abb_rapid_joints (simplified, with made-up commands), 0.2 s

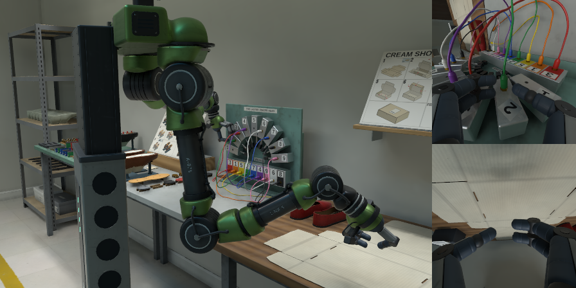R joints 35 0 121 0 -69 -132, 517 -439 124, 55 20 -81, -35 94 0, 23, tips 0 -20 130, 12 20 130, -12 20 130. L joints 48 64 38 12 -98 -118, 618 638 246, 34 -67 -66, -9 68 -73, 23, tips 0 21 130, 12 -20 130, -12 -20 130. Torso joints 597. Base. Camera -254 -1171 564, 40 90 -17, 92 -40 -1
T_ROB_R: MoveAbsJ [34.6,-0.4,121.2,-0.1,-69.1,-131.6], v10, fine, tool0;
T_ROB_R: g_MoveTo 22.8;
T_ROB_R: Set_thumb [0.0,-20.2,129.6];
T_ROB_R: Set_index [11.5,19.6,130.4];
T_ROB_R: Set_middle [-11.5,19.7,130.2];
T_ROB_L: MoveAbsJ [48.0,64.3,38.2,11.7,-97.8,-118.4], v10, fine, tool0;
T_ROB_L: g_MoveTo 23.4;
T_ROB_L: Set_thumb [0.0,20.9,129.5];
T_ROB_L: Set_index [11.5,-19.6,130.4];
T_ROB_L: Set_middle [-11.5,-19.5,130.4];
Set_torso [597.0];
Set_base [0.0,0.0,0.0];

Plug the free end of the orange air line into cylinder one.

T_ROB_R: g_MoveTo 22.9;
T_ROB_R: Set_thumb [0.0,-20.2,129.7];
T_ROB_R: Set_index [11.5,20.4,130.5];
T_ROB_R: Set_middle [-11.5,19.5,130.5];
T_ROB_L: MoveAbsJ [51.8,61.3,47.9,11.9,-103.7,-122.6], v200, fine, tool0;
T_ROB_L: g_MoveTo 22.5;
T_ROB_L: Set_thumb [0.0,20.3,129.3];
T_ROB_L: Set_index [11.5,-19.2,130.5];
T_ROB_L: Set_middle [-11.5,-19.5,130.1];
